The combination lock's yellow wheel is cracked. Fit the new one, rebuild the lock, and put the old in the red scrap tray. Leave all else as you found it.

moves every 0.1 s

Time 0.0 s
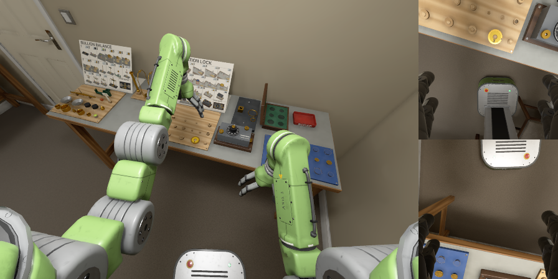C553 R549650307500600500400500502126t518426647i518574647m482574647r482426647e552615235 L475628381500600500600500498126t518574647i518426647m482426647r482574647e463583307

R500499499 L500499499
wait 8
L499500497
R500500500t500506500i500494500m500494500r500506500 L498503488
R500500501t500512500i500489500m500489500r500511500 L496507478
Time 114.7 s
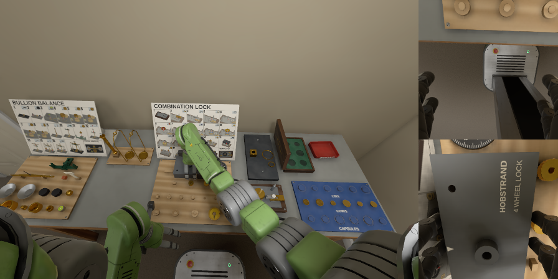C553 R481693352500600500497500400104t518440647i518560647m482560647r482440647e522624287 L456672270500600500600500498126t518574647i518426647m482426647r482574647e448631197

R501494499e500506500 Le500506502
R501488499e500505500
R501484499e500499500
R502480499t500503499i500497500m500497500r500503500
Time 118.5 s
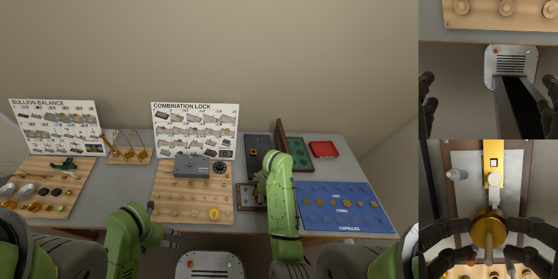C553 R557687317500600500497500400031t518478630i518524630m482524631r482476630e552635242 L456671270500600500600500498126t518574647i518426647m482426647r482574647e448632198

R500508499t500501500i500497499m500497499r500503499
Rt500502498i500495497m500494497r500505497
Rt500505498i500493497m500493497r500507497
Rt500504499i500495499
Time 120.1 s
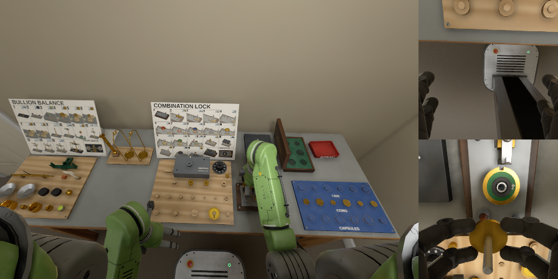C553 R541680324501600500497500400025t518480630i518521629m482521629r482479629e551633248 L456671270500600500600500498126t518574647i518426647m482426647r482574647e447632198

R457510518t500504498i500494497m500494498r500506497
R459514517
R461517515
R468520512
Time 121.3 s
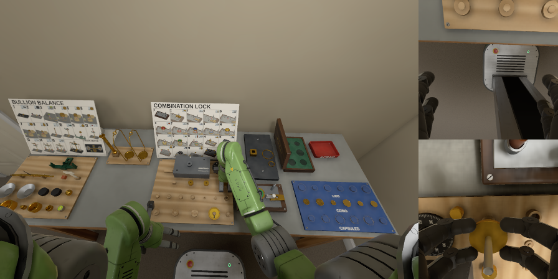C553 R519693332500600500497500400025t519480629i518521629m482520629r482480629e545637260 L456671270500600500600500498126t518574647i518426647m482426647r482574647e448632197

R500504499
R500508499
R500510499
R500509499t500502499i500496498m500496499r500504498
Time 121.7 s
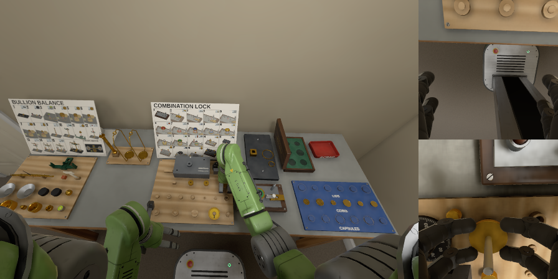C553 R519697332500600500497500400025t519480629i518521629m482520629r482480629e545638260 L456671270500600500600500498126t518574647i518426647m482426647r482574647e448632197

R501507499t500501500i500498500m500499500r500501500
Rt500499500i500501500m500501500r500499500
Rt500499500m500501500
R500500499t500498500i500502500m500502500r500498500
Rt500497500i500503500m500502500r500497500
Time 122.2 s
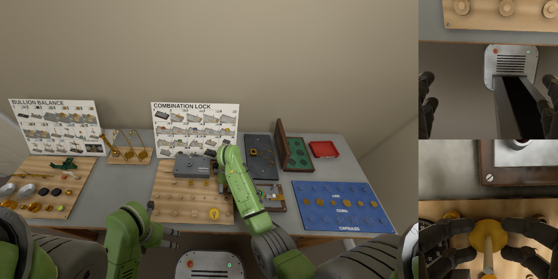C553 R519698332500600500497500400028t519478630i518522629m482522630r482478630e545639260 L456671270500600500600500498126t518574647i518426647m482426647r482574647e448632198

Rt500496500i500504500m500504500r500496500
hold
Rt500498500
R500498500i500501501r500499501
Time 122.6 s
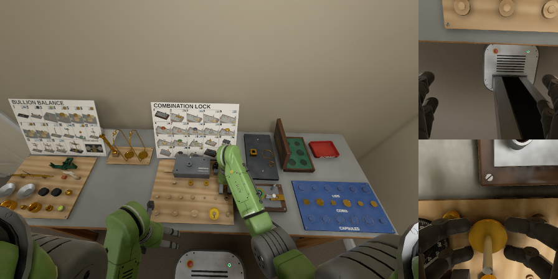C553 R519698332500600500497500400036t519474630i518526630m482526630r482474630e545639259 L456671270500600500600500498126t518574647i518426647m482426647r482574647e448632197

R500492500t500499501i500501501m500501501r500499501
R502484499t500500501i500500501m500500501r500500501
R505472497
R513466494
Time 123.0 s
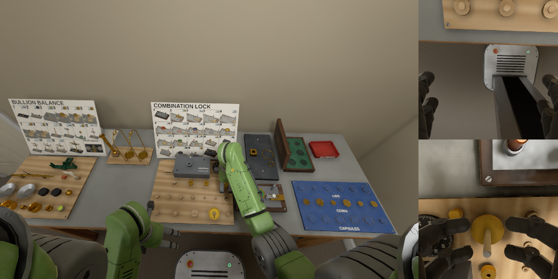C553 R520693332500600500497500400037t519474631i518526631m482526631r482474631e546637259 L456671270500600500600500498126t518574647i518426647m482426647r482574647e448632197

R525468488
R535475483
R542484481
R544490480
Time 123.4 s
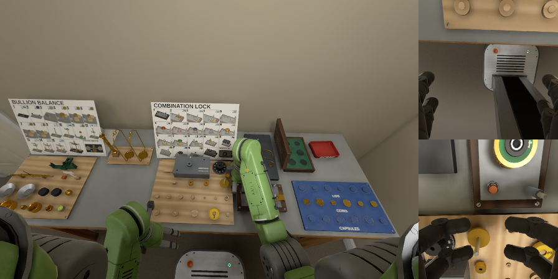C553 R534680326499600501497501400036t519474631i518526631m482526631r482474631e550634252 L456671270500600500600500498126t518574647i518426647m482426647r482574647e448632198

R544494480
R539496482
R529497486
R518498491
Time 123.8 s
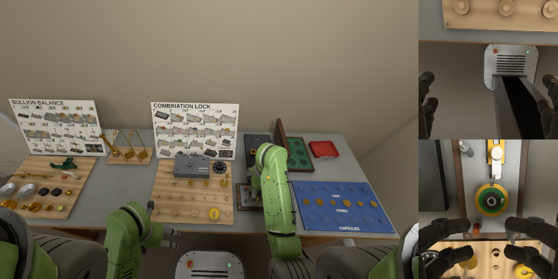C553 R549678319499600501497501400036t519474631i518526631m482526631r482474631e552633243 L456671270500600500600500498126t518574647i518426647m482426647r482574647e448632198

R509499496
hold
hold
hold
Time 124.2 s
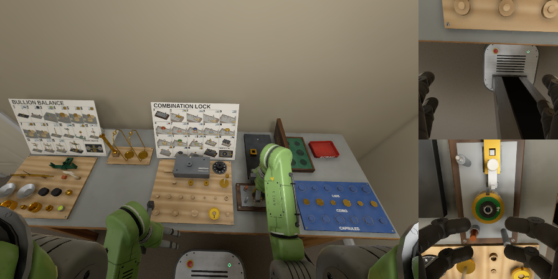C553 R552678317500600500497500400036t519474631i518526631m482526631r482474631e552632242 L456671270500600500600500498126t518574647i518426647m482426647r482574647e448632198

R500504500
R500510500
R500517500
R500522500
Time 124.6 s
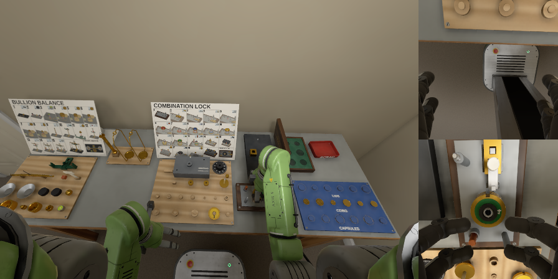C553 R552682318500600500497500400036t519474631i518526631m482526631r482474631e552634242 L456671270500600500600500498126t518574647i518426647m482426647r482574647e448632198

R500520499
R500515499
R500508499
hold
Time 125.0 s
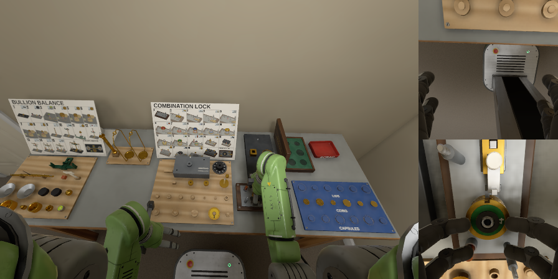C553 R552689317500600500497500400036t519474631i518526631m482526631r482474631e552636241 L456671270500600500600500498126t518574647i518426647m482426647r482574647e448632198

hold
Rt500503500i500497500m500497500r500503500
Rt500505500i500495500m500495500r500505500
Ri500495500m500495500r500505500
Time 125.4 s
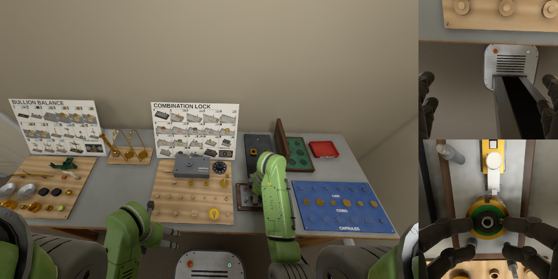C553 R552688317500600500497500400029t519478631i518523631m482523631r482477631e552636241 L456671270500600500600500498126t518574647i518426647m482426647r482574647e448632198

Rt500503500i500495500m500495500r500505500
Rt500502500i500495500m500495500r500505500
Rt500502500i500495500m500495500r500505500
Rt500503500i500495500m500495500r500505500
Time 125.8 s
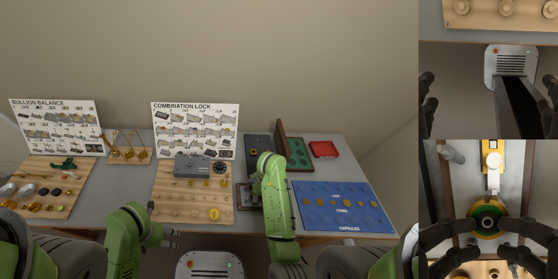C553 R552688317500600500497500400022t519480631i518518631m482517631r482483631e552636241 L456671270500600500600500498126t518574647i518426647m482426647r482574647e448632198

Rt500504500i500499500m500495500r500505500
Rt500499500m500495500r500505500
Ri500500499m500495500r500505500
Rm500495500r500505500
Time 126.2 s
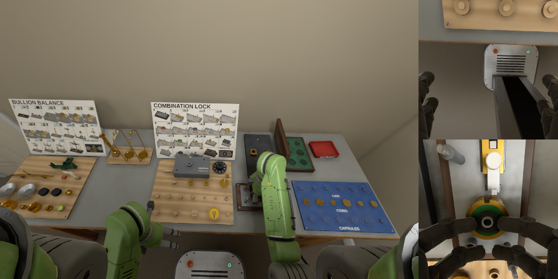C553 R552688317500600500497500400022t519480631i518518631m482511631r482489631e552636241 L456671270500600500600500498126t518574647i518426647m482426647r482574647e448632198

Rm500495500r500505500
Rm500495500r500505500
Rt500505498i500495498m500496497r500504497
Rt500512495i500486493m500488491r500512491
Rt500516491i500478486m500481484r500519484
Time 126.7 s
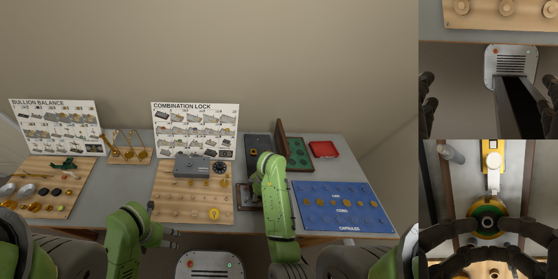C553 R552688317500600500497500400021t519482631i518518631m482506629r482494629e552636241 L456671270500600500600500498126t518574647i518426647m482426647r482574647e448632198

Rt500518489i500475483m500479484r500520484
Rt500519488i500473482m500478484r500521484
Rt500519489m500479485r500521485
hold
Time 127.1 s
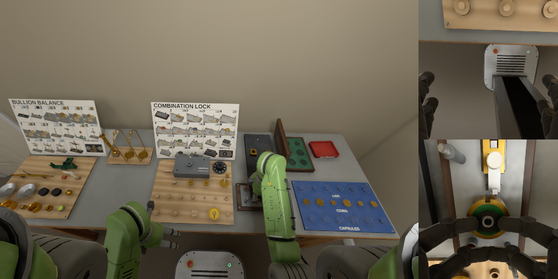C553 R552688317500600500498500400021t519482631i518519631m482505629r482495628e552636241 L456671270500600500600500498126t518574647i518426647m482426647r482574647e448632198

hold
R500499499
R500498499
R500497500
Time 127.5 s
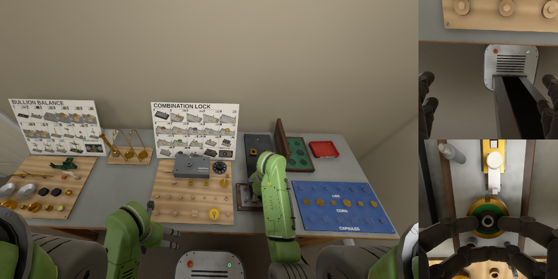C553 R552688317500600500498500400020t520482632i518519631m482505629r482495629e552636241 L456671270500600500600500498126t518574647i518426647m482426647r482574647e448632197

R500496500
R500498499
R500498499
hold
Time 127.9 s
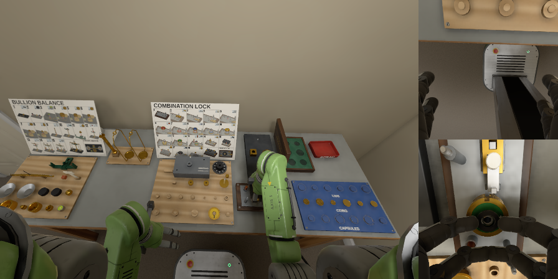C553 R552687317500600500497500400020t520482632i518518631m482505629r482495629e552636241 L456671270500600500600500498126t518574647i518426647m482426647r482574647e448632198

hold
hold
R500498500
R500495500
R497486500
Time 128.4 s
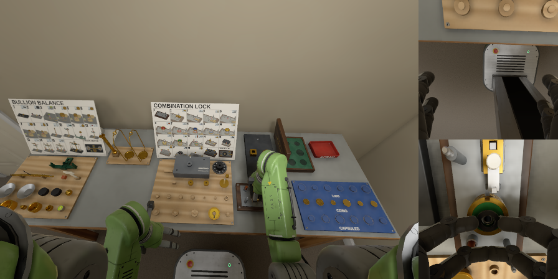C553 R552686317500600500497500400020t520482632i518518631m482505629r482495629e552636241 L456671270500600500600500498126t518574647i518426647m482426647r482574647e448632198

R491479500
R475482500
R458491500
R450500500
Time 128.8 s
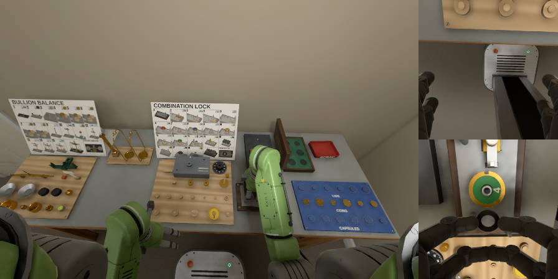C553 R542679318500600500497500400020t520482632i518518631m482505629r482495629e551634243 L456671270500600500600500498126t518574647i518426647m482426647r482574647e447632198

R448505500t499519487i501473482
R448509500i501473482
R449511499i501473482
R449512499i501473482
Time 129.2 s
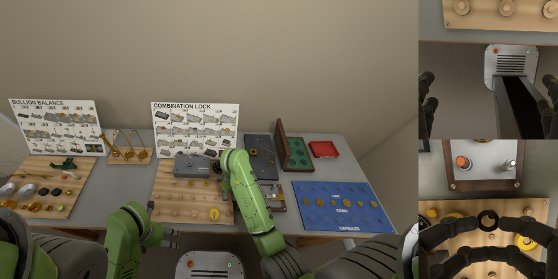C553 R520683317501600500497500400020t520482632i518518631m482505629r482495629e549636248 L456671270500600500600500498126t518574647i518426647m482426647r482574647e448632198

R449512500i501473482
R448512500i502473482
R448512500i502473482
R449513500i502473482
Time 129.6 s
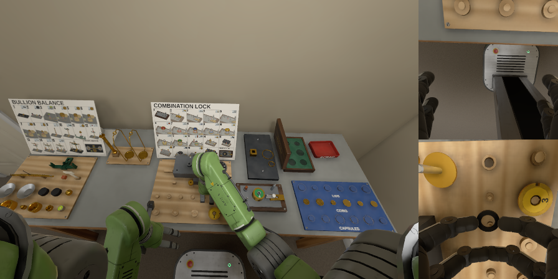C553 R500687317501600500497500400020t520483632i518518631m482505629r482495629e541638256 L456671270500600500600500498126t518574647i518426647m482426647r482574647e448632198

R451514500i502473482
R459516500i502473482
R470518500i502473482
R484515499t499519486i502473482
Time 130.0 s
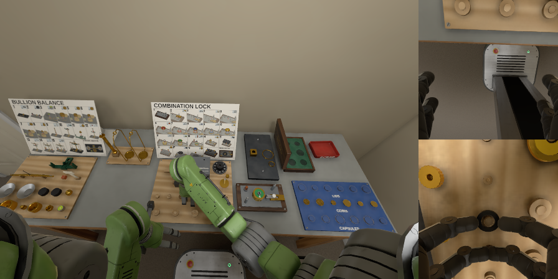C553 R480695317501600500497500400020t520483632i518518631m482505629r482495629e532638262 L456671270500600500600500498126t518574647i518426647m482426647r482574647e448632197

R495509499i502473482
R501504500i502473482
Ri502473482
Ri502473482
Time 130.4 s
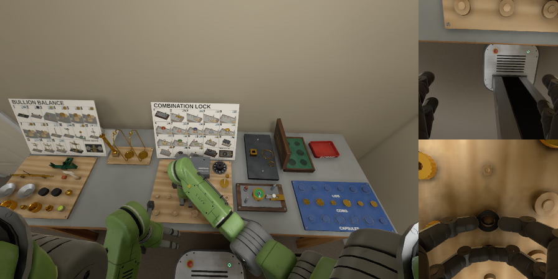C553 R478698317500600500497500400020t520483632i518518631m482505629r482495629e532638262 L456671270500600500600500498126t518574647i518426647m482426647r482574647e448632198

Ri502473482
Ri502473482
R501502499i502473482
R501504499t499515491i502478488m500483489r500516489
R501504500t499505497i501492497m500494497r500506497
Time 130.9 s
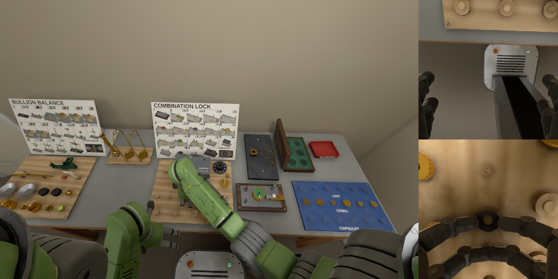C553 R479699317500600500497500400020t520483632i518518632m482505629r482495629e532639262 L456671270500600500600500498126t518574647i518426647m482426647r482574647e448632198

R501502500t500499500i500501500m500500501r500500501
Rt500498500m500501500r500499500
Rt500497500i500502500m500501499r500499499
Rt500496500i500504500m500506499r500494499
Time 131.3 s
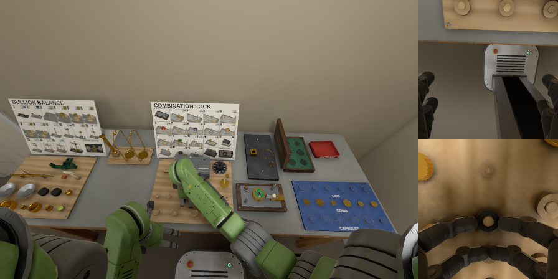C553 R479699317500600500497500400023t519481632i518519632m482507630r482493630e532639262 L456671270500600500600500498126t518574647i518426647m482426647r482574647e448632197

Rt500493499i500509499m500515500r500485500
Rt500493500i500509499m500517501r500483501
Rt499497499i500505499
Ri500501500
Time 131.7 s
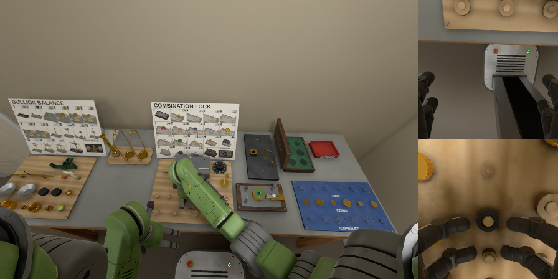C553 R479699317500600500497500400039t519474631i518528631m482523630r482477630e532639262 L456671270500600500600500498126t518574647i518426647m482426647r482574647e448632198

Ri500498500
hold
hold
R500497500i500499500
R504492500t500496500i500504500m500505500r500495500
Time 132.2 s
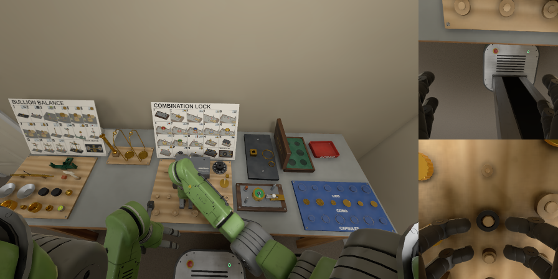C553 R479699317500600500497500400036t518474630i518526631m482525630r482475630e532639262 L456671270500600500600500498126t518574647i518426647m482426647r482574647e448632198

R514484499t500494500i500506500m500506500r500494500
R527479499i500505500
R540478499t500498500m500503500
R549480499
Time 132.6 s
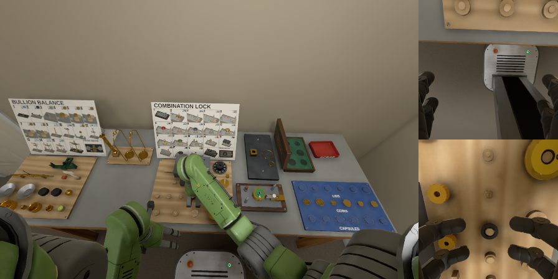C553 R489691317499600501497500400047t518468630i518531631m482531631r482469630e538639258 L456671270500600500600500498126t518574647i518426647m482426647r482574647e448632197

R552482499
R553483500
R553485500
R553487500
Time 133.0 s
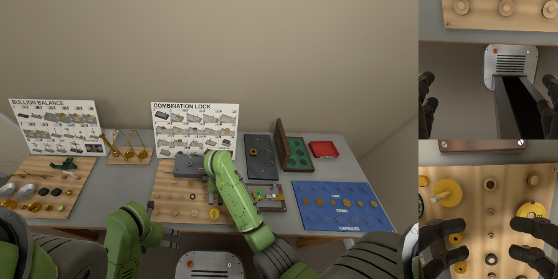C553 R511683317499600501497500400047t518469630i518531631m482531631r482469630e547637251 L456671270500600500600500498126t518574647i518426647m482426647r482574647e448632198

R554489500e512490485 Le501500500
R554490500
R555492499
R554494500
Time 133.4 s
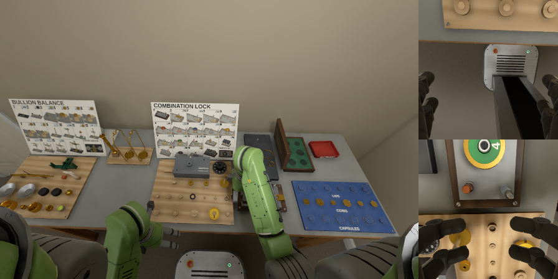C553 R534679317499600500497500400047t518469630i518531631m482531631r482469630e551634244 L456671270500600500600500498126t518574647i518426647m482426647r482574647e448632198

R553496500
R548498500
R537499499
R524499499
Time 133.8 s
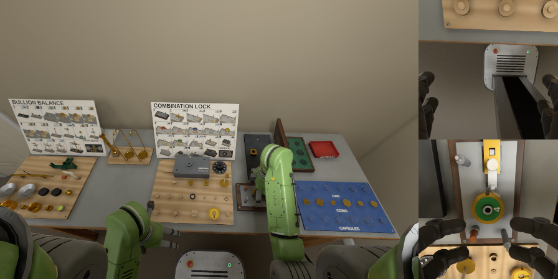C553 R554678317499600500497500400047t518469630i518531631m482531631r482469630e552632242 L456671270500600500600500498126t518574647i518426647m482426647r482574647e448632198

R511499500
R503500500
hold
hold
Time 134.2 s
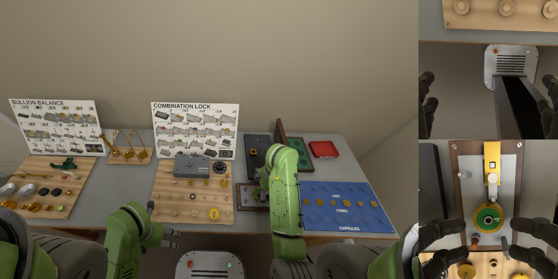C553 R557678317500600500497500400047t518469630i518531631m482531631r482469630e552632243 L456671270500600500600500498126t518574647i518426647m482426647r482574647e448632198

R500508499
R500516499
R500521500
R500523500
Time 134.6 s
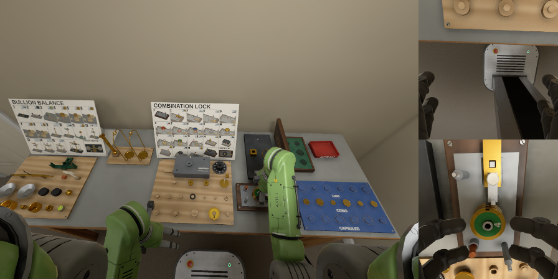C553 R557683317500600500497500400047t518469630i518531631m482531631r482469630e552634242 L456671270500600500600500498126t518574647i518426647m482426647r482574647e448632198

R500521500
R500515500t500502500i500497500m500497500r500502500
R500508499500501500500t500507500i500495500m500495500r500505500
R500503500i500495500m500495500
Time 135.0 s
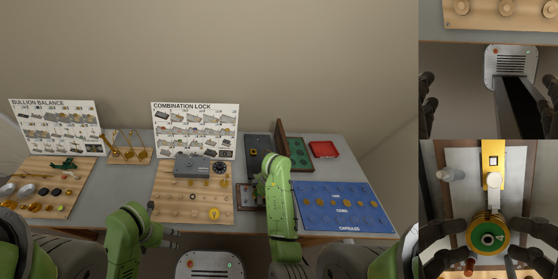C553 R557690317500600500497500400042t518471630i518529631m482529631r482471630e552637241 L456671270500600500600500498126t518574647i518426647m482426647r482574647e448632198

Rt500505500i500495500m500495500r500505500
Rt500498500i500495500m500499500r500505500
Rt500499500i500498499m500498499r500501500
Rt500502499i500495498m500494498r500504499
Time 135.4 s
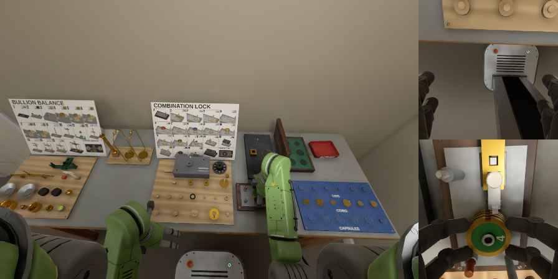C553 R557691317500600500497500400037t518473631i518526631m482527631r482474631e552637241 L456671270500600500600500498126t518574647i518426647m482426647r482574647e448632198

Rt500504498i500493496m500492497r500507497
Rt500502499i500495498m500495498r500506498
R500499500
R500494500
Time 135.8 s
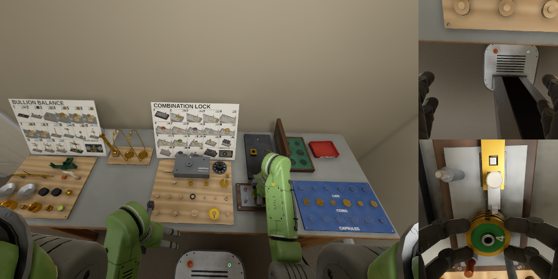C553 R556691317500600500497500400035t518474630i518525630m482525630r482474630e552637241 L456671270500600500600500498126t518574647i518426647m482426647r482574647e448632198

R499486499
R492477497
R482472495
R468478492
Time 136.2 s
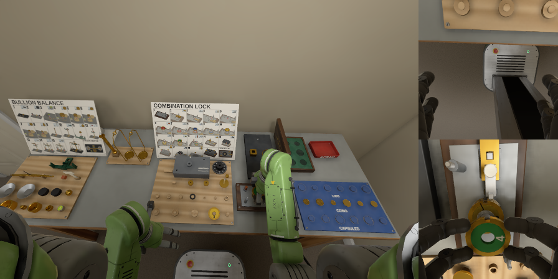C553 R553682316500600500496500400035t518474630i518525630m482525630r482474630e552634241 L456671270500600500600500498126t518574647i518426647m482426647r482574647e447632198

R457488489t500503498i500495498m500495498r500507497
R452498488t500504498i500494498m500494498
R452503488i500493498m500493498r500508497
R452509488
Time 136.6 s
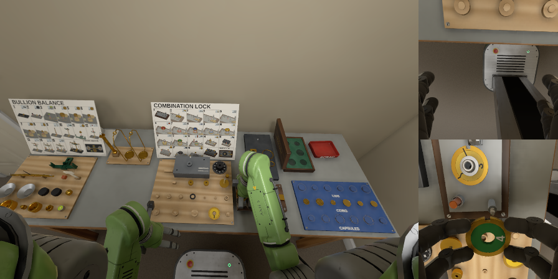C553 R534680311501600500497500400034t518475630i518525630m482525630r482475630e552634239 L456671270500600500600500498126t518574647i518426647m482426647r482574647e448632198

R453512489
R453514488m500493497
R453514488
R453514488t500501500i500497500m500496499r500504499
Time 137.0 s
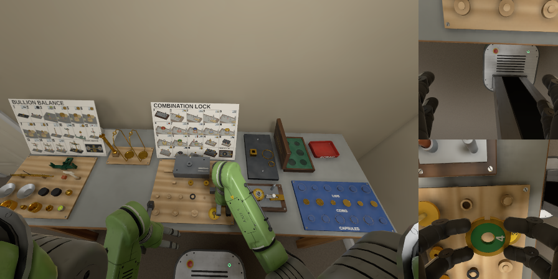C553 R516684307501600500497500400034t518475630i518524630m482525630r482475630e551638242 L456671270500600500600500498126t518574647i518426647m482426647r482574647e447632198

R453514488
R453515488
R455516489
R463518491
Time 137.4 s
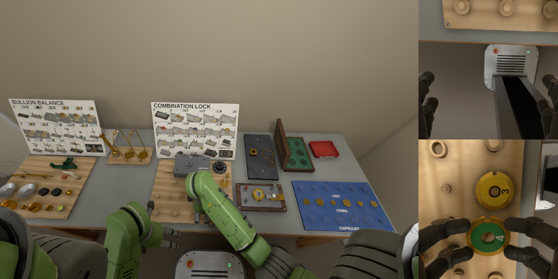C553 R493692301501600500497500400035t518474630i518525631m482525631r482474630e546641247 L456671270500600500600500498126t518574647i518426647m482426647r482574647e448632198

R473519493
R486515496
R496509499
R501504500
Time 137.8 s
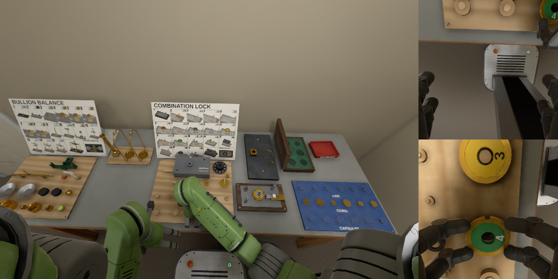C553 R486698299501600500497500400035t518474630i518525631m482525631r482474630e543642249 L456671270500600500600500498126t518574647i518426647m482426647r482574647e448632198

R501501500i500497498m500496498
hold
hold
R501503500i500497499
